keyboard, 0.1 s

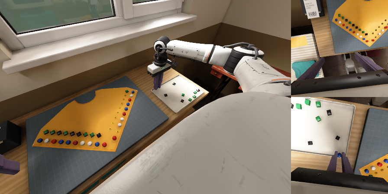R 74 481 500, 0 100 0, -80 0 -60, 17. L -346 282 -2, 0 100 0, 80 0 60, 128. Base. Camera 1322, 0 76 65, 100 0 0

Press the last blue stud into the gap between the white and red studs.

R> a9 r9 s13 e1 x16
